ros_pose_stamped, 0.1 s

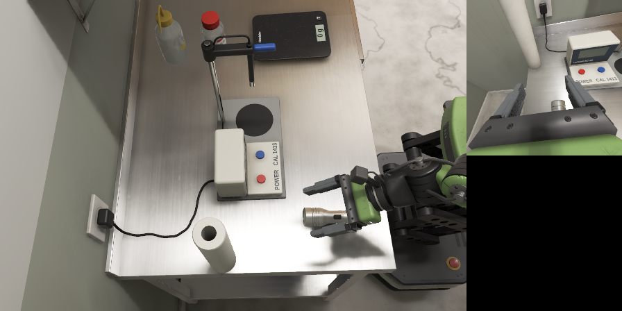R 488 203 146, 85 6 -53, 8 -100 0, 80. Camera 591 451 971, 7 -42 -90, -100 1 -8
pose: {position: {x: 0.4877, y: 0.2029, z: 0.1457}, orientation: {x: -0.873, y: -0.035, z: -0.487, w: 0.018}}
gripper: {position: 0.0803}

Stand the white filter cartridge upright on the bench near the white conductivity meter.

pose: {position: {x: 0.5283, y: 0.2180, z: 0.1800}, orientation: {x: -0.870, y: -0.050, z: -0.490, w: 0.027}}
gripper: {position: 0.0940}
